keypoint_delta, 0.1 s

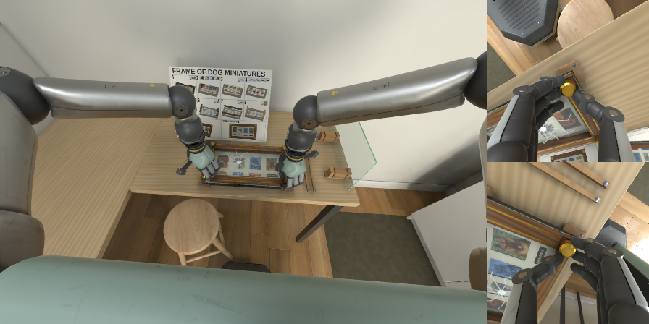R 156 590 334, 0 100 -4, 44 -3 -90, 11, tips 0 -15 144, 23 14 146, 0 14 146, -23 10 144. L -142 589 367, 4 100 -2, -80 4 59, 15, tips 0 17 144, 23 -13 146, 0 -17 146, -23 -13 145. Base. Head 4 54. Camera 646, 0 82 58, 100 0 0

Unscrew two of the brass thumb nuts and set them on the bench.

R502500495499499486503500518t500508497i500493498m500494498r500499500 L497500498509499487493500522t500491497i500503499m500506498r500501500 B500500500 E499500
